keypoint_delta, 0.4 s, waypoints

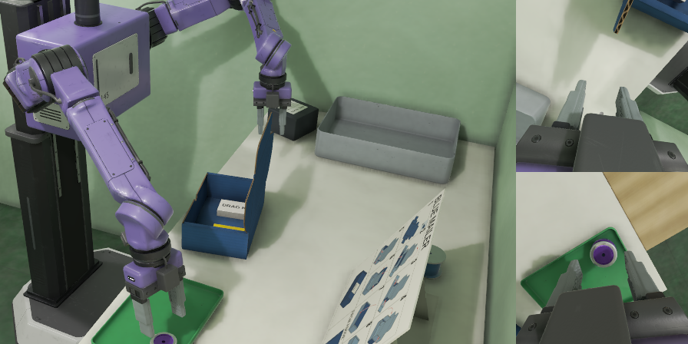R -115 817 856, 15 98 -14, -67 0 -74, 62. L 85 754 1506, 5 100 -1, -100 5 0, 44. Base. Camera 1670, 3 51 86, 100 -7 0

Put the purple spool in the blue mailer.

R499561500500499499500499499 L500500499
